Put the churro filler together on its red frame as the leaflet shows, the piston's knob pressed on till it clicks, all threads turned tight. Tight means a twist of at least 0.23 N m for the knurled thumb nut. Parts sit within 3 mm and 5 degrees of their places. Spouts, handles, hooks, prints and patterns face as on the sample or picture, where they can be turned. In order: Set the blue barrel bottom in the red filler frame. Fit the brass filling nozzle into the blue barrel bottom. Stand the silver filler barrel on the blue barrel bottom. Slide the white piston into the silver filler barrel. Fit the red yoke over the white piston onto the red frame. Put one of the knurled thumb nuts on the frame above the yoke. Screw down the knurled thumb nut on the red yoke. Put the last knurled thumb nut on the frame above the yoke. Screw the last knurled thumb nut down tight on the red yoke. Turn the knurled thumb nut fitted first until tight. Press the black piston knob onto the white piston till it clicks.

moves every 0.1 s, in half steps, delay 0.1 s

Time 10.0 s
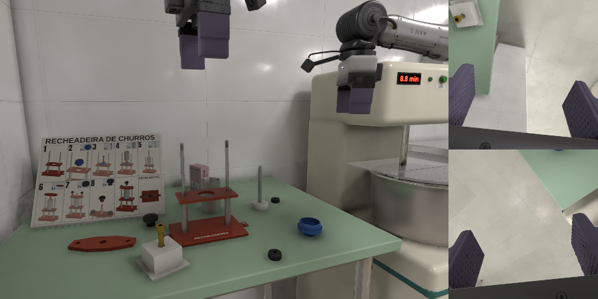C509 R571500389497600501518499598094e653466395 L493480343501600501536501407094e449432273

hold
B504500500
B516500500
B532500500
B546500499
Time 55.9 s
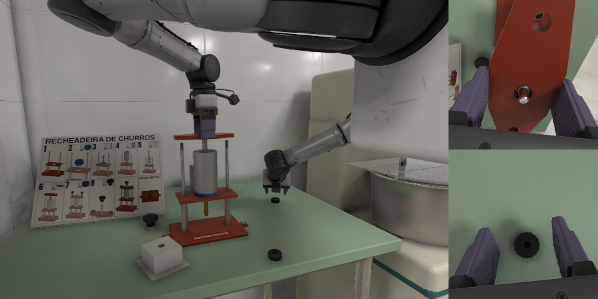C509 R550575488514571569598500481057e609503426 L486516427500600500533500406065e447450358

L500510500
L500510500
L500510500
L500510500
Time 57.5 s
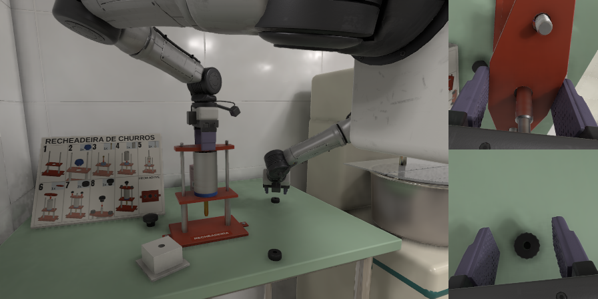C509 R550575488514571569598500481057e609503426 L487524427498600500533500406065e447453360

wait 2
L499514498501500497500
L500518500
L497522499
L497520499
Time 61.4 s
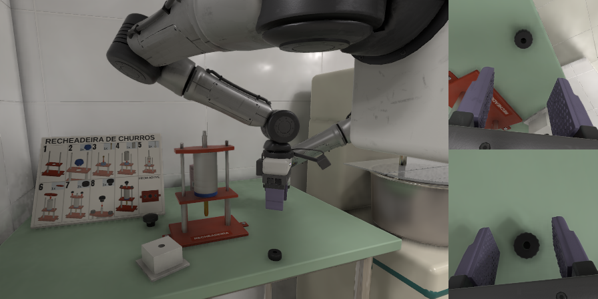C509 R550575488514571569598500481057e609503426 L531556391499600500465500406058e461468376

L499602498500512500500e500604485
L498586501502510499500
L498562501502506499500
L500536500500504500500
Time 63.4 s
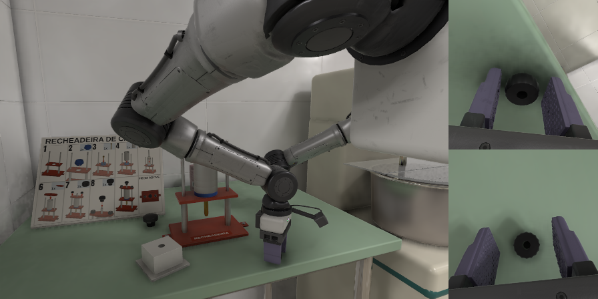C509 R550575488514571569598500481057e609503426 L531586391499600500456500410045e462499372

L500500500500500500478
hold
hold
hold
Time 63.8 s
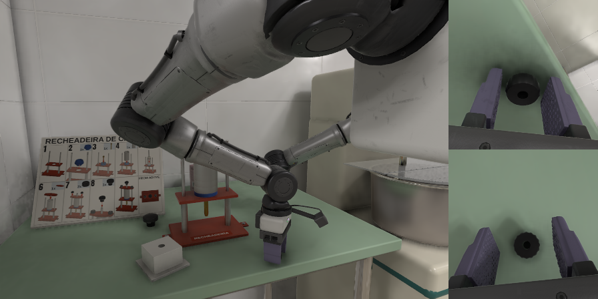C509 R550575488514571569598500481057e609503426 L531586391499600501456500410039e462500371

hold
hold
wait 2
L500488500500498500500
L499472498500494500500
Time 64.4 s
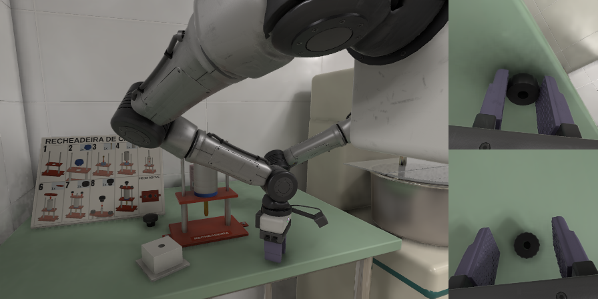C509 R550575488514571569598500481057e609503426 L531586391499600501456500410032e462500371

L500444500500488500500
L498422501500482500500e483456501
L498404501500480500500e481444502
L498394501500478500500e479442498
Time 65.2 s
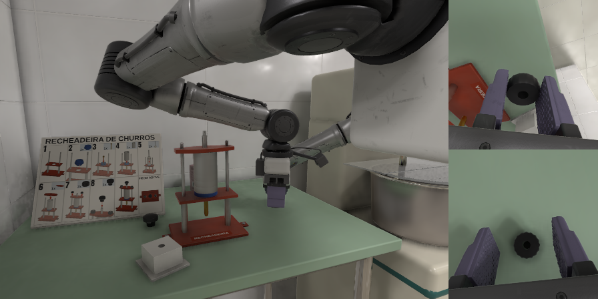C509 R550575488514571569598500481057e609503426 L530550391499600500482500402032e456481371

L472418541500478500500
L460428557498476501500
L452434569498476501500e487452486
L447438574500476500500
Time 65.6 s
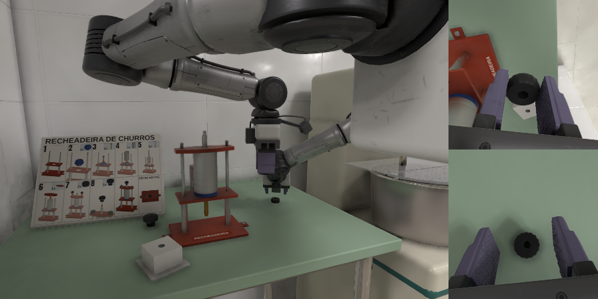C509 R550575488514571569598500481057e609503426 L524533400499600499499499400032e452471368

L448440575502476499500
L448440575500476500500
L446440576501478502500
L448442575501478502500
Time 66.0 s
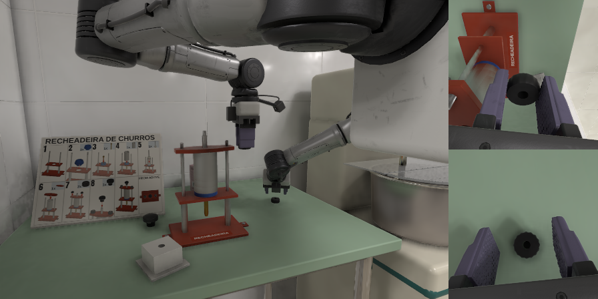C509 R550575488514571569598500481057e609503426 L513520416499600499516499401032e450463366

L453450567500478500500
L460458557500482500500e510478507
L471474539501488502500e510480507
L484488524501492502500
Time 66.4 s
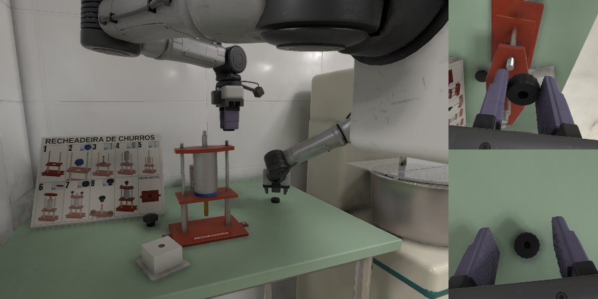C509 R550575488514571569598500481057e609503426 L503510430499600499530499405032e452459367

hold
hold
hold
hold
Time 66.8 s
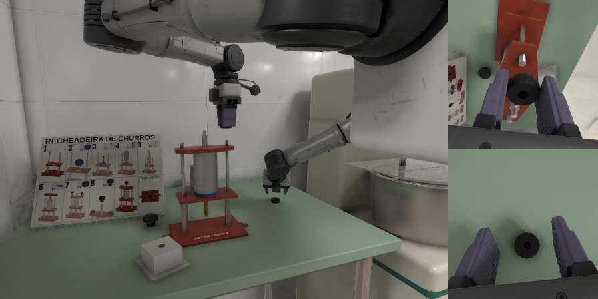C509 R550575488514571569598500481057e609503426 L502509432498600499532500405032e453458368

hold
L500502500
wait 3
L500510500
L501520502
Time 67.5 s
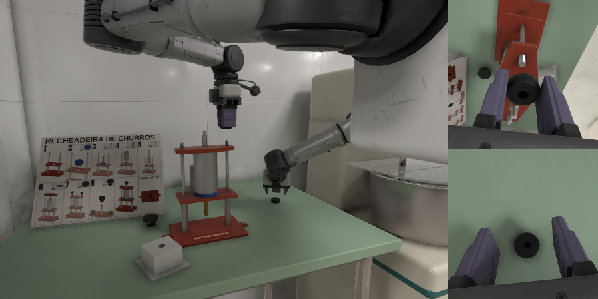C509 R550575488514571569598500481057e609503426 L502509432498600499532500405032e453458368

L501532502
L502536504
L501530502
L503516501
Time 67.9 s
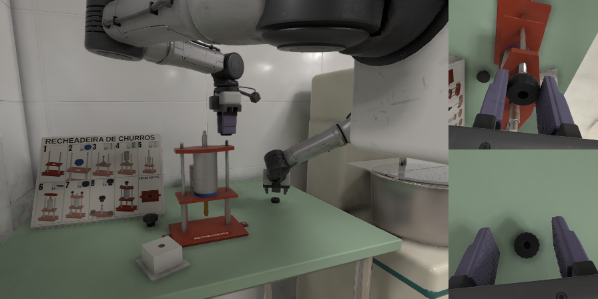C509 R550575488514571569598500481057e609503426 L502515432498600499532500405032e453461368

L500504500
hold
L500500500
hold
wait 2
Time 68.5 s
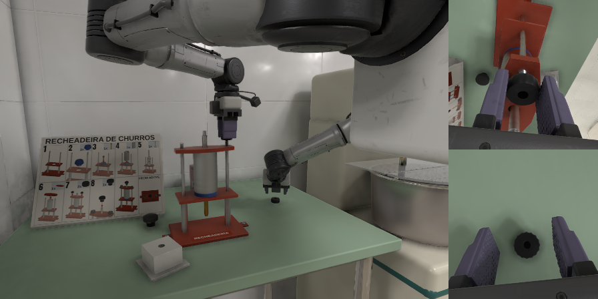C509 R550575488514571569598500481057e609503426 L503517432498600499532500405032e453462369

hold
L500502500
L500506500
L500510500
L500512500
L500512500
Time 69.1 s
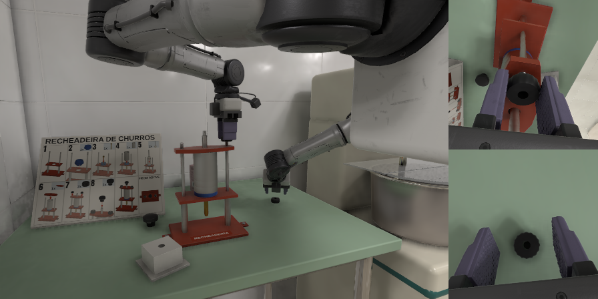C509 R550575488514571569598500481057e609503426 L503519432498600499532500405032e453463369

L500512500
L500510500
L500508500
L500506500
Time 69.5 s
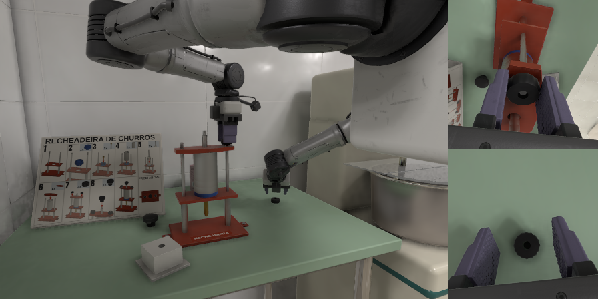C509 R550575488514571569598500481057e609503426 L503521432499600499532500405032e453464369

hold
hold
L500500500
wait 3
L500502500500548500504
L498506501500594500500
L498506501500616500500e497506497
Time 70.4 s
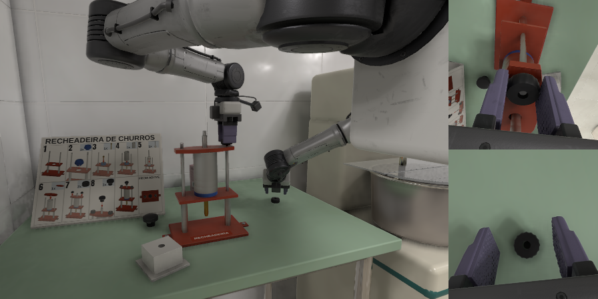C509 R550575488514571569598500481057e609503426 L503521432498600500521500402032e453464369

R503500501 L498506501500618500500
R501500502 L499506503500620500500e500502500
L499506503500620500500
L499504503500620500500
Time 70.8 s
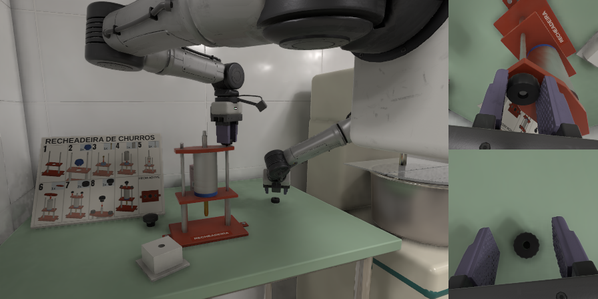C509 R550575488513571569598500481057e609503426 L503521432499600501441500419032e452465368

L501504502500620500500e500504500
L502504504502620499500
L502504504502620499500e500500500
L502504504500620500500
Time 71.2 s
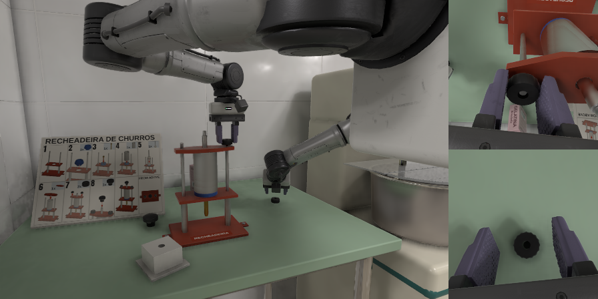C509 R550576488514571569598500481057e609504426 L502521432500600502400500492032e452466368

L502504504500618500500
L503504503499620498500
L503504503499620498500e500502500
L503504503501620497500
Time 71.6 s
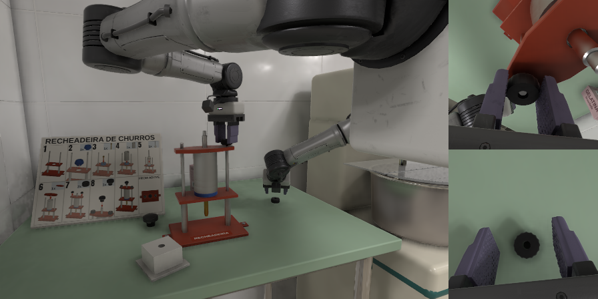C509 R550575488514571569598500481057e609504426 L502521432501600501428500570032e452467368

L505504502501620497500
L505502502499620498500e504502505
L504502500500620500500
L504502500500620500500
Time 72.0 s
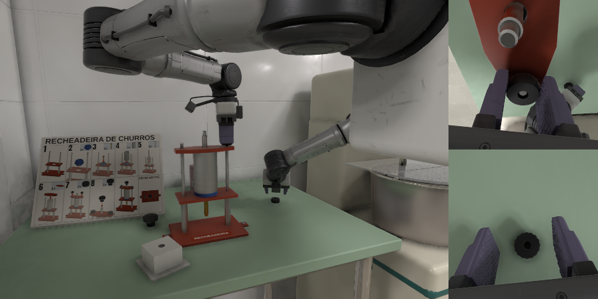C509 R550575488513571569598500481057e609504426 L502521432502600500506500600032e452467368

L504502500499622498500
L504502500499620498500e504498505
L504502498499620498500
L504502498500620500500
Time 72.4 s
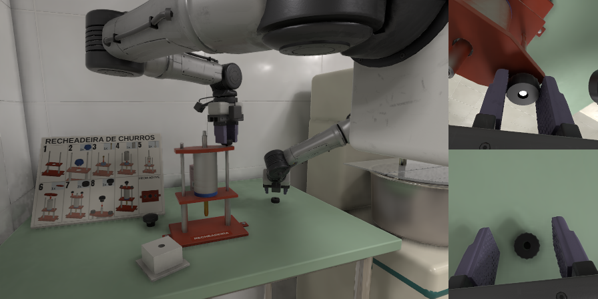C509 R550575488514571569598500481057e609503426 L502521432501600498579500561032e452467368

L504502498500620500500
L502502499499620498500e500502500
L502502499499614498510
L501502497500576500507
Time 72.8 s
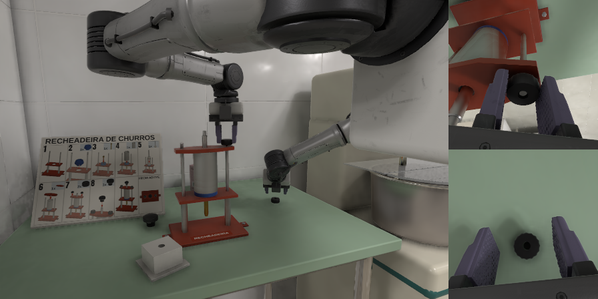C509 R550575488514571569598500481057e609503426 L502521432500600498598500481032e453468369

L501500497500526500500
L501500497497460499500
Re501500502 L502500499500408500500e500494500
L500500500500380500500
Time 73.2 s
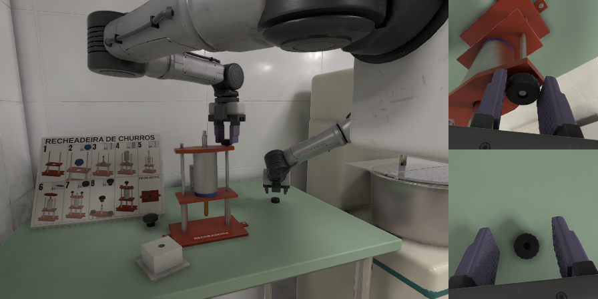C509 R550575488514571569598500481057e609503426 L503521432499600498591500459039e453468369

L500500500500376500500
L500500500500376500500e500496500
L500500500500376500500
L500500500500376500500
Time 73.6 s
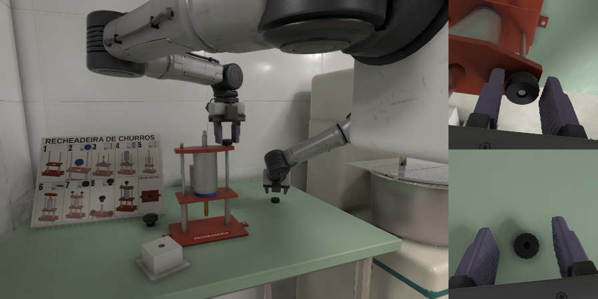C509 R550575488514571569598500481057e609503426 L503521432501600498590500543039e452468368

L500502500500376500500e500496500
L501500502500376500500
L501498502500376500500
L498500501500376500500
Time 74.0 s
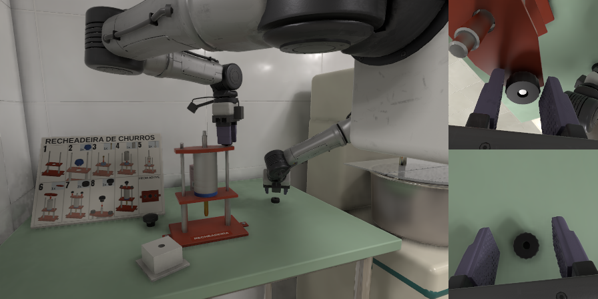C509 R550575488514571569598500481057e609503426 L503521432502600500522500597039e452467368

L500500500500376500500e500496500
L500500500500376500500
L500500500500376500500e499490498
L500500500500376500500
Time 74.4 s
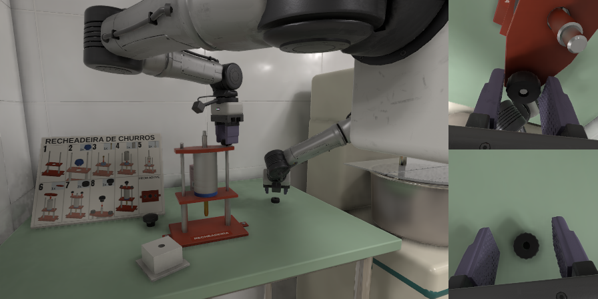C509 R550575488514571569598500481057e609503426 L503521432501600502438500579039e452467368

L500500500500376500500
L500500500500376500500e500498500
L500500500500376500500
L500498500500376500500e503490503
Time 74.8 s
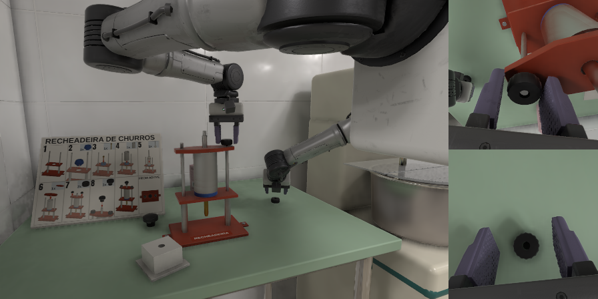C509 R550575488514571569598500481057e609503426 L503521432500600502400500501039e452466368

L498502501500376500500
L498500501500376500500
L500500500500376500500e503496503
L502500499500376500500
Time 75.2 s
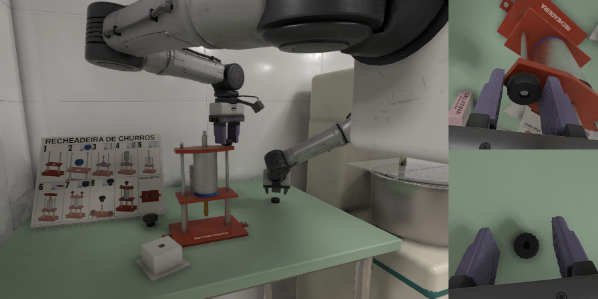C509 R550575488514571569598500481057e609503426 L502521432498600501436500423039e452465368

L499500498500378500500
L499500498500378500500e500498500
L500500500500384500487
L501500502500422500500
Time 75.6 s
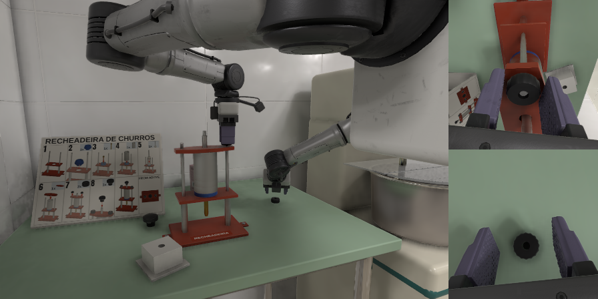C509 R550575488514571569598500481057e609503426 L502521432498600499520500402039e453465369

L500500500500464500500
hold
hold
hold
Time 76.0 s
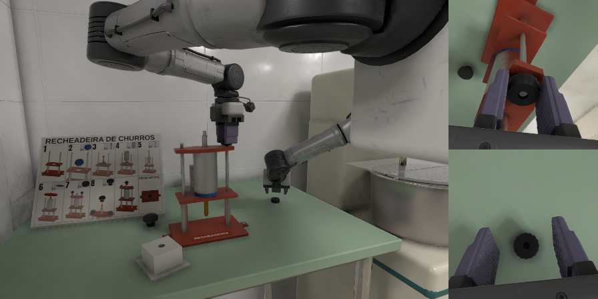C509 R550575488514571569598500481057e609503426 L502521432499600499554500416031e453465369

hold
L500500500500550500500e499492498
L500500500500598500500
L500500500500620500500
L500500500502622499500
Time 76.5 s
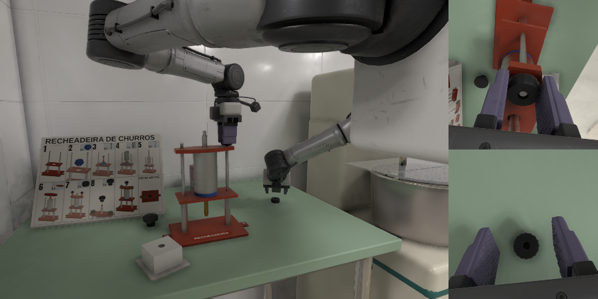C509 R550575488514571569598500481057e609503426 L502521432498600499522500402031e453464369

L501500502502624499500e496500495
L501500502500624500500
L501500502500624500500
L501500502500624500500
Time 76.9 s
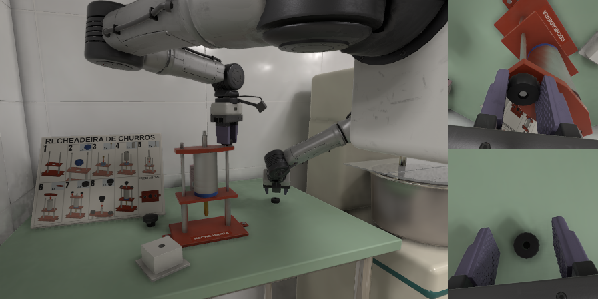C509 R550575488514571569598500481057e609503426 L502521432498600501439500421031e452465368

L501500502500624500500e500498500
L502500504499624498500
L502500504499624498500
L503500501500624500500
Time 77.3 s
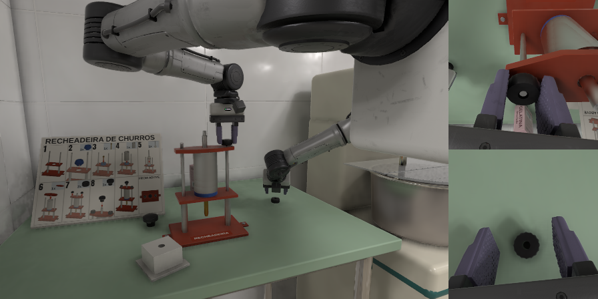C509 R550575488514571569598500481057e609503426 L502521432500600502400500499031e452465368

L503500501502624499500e500500500
L503500501501624497500
L503500501500624500500
L503500501500624500500e500504500
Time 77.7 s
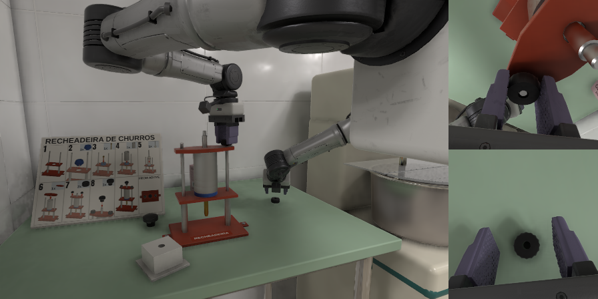C509 R550575488514571569598500481057e609503426 L502521432501600501436500577030e452466368

L503500501500624500500
L503500501499624498500
L502500499499624498500e500502500
L502500499500624500500
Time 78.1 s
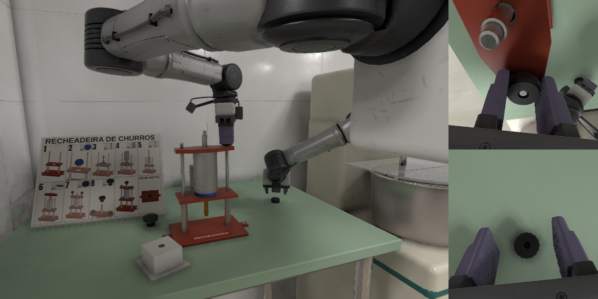C509 R550575488513571569598500481057e609503426 L502521432502600500520500598030e452468368

L503500501500624500500
L503500501499624498500e503500503
L501500502499624498500
L501500502500622500500
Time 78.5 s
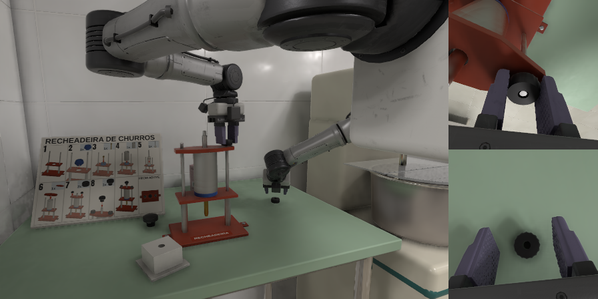C509 R550575488513571569598500481057e609503426 L502521432501600498589500546030e452468368

L501500502500622500500e500500500
L501500502499616498510
L503500501500578500509
L503500501500528500500
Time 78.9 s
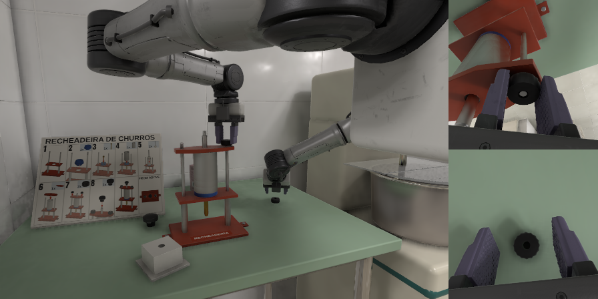C509 R550575488513571569598500481057e609503426 L502522432499600498592500462030e453468369

L503500501500460500500e499496498
L500500500500406500500
L498498501500380500500
L500500500500376500500e496498495
